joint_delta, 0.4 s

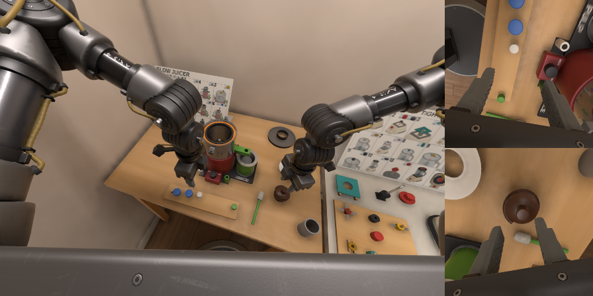R joints 103 30 -127 133 -60 -12 -96, 375 -231 121, 0 0 -100, -98 -22 0, 40. L joints 109 9 -115 130 -62 1 101, 373 95 185, 0 0 -100, 96 -27 0, 60. Torso joints 763. Base. Head 1 53. Camera 124 1 670, 60 1 -80, 2 -100 0

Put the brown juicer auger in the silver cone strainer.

R485506510508488487506500 L410487452483504398467500 T498 B500500500
